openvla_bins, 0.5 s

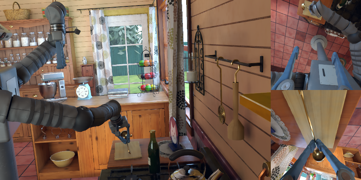R -51 287 1574, 29 76 59, -93 36 -1, 2. L -356 -119 1340, 7 98 17, 16 16 -97, 124. Camera 1382, -7 -98 -18

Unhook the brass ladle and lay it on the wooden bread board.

129 136 129 128 128 128 0 128 128 128 128 128 128 255
